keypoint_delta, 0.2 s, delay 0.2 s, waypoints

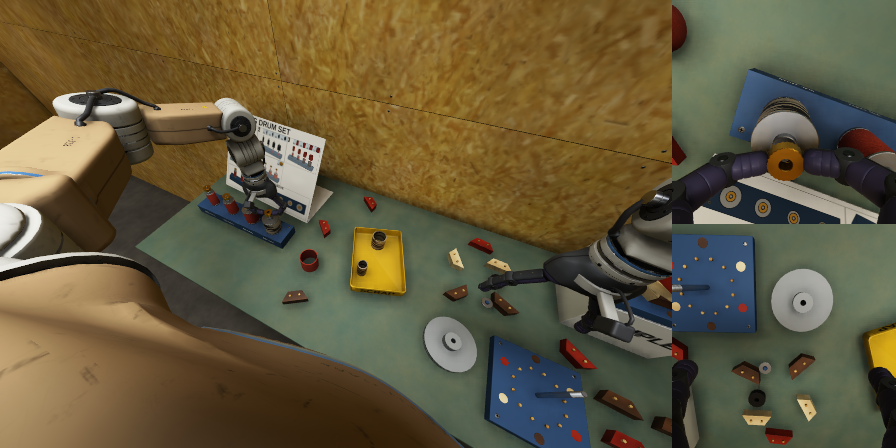R 338 389 130, 0 100 0, -88 0 47, 126, tips 0 -74 146, 0 74 147. L -213 542 466, 1 100 0, -100 1 8, 20, tips 0 20 130, 0 -17 130. Base. Head 28 51. Camera 651, 0 78 62, 100 0 0

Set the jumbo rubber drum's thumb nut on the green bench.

R500499500501501499501501499 L500498500513499499486500500t500496498i500509496 B500500500
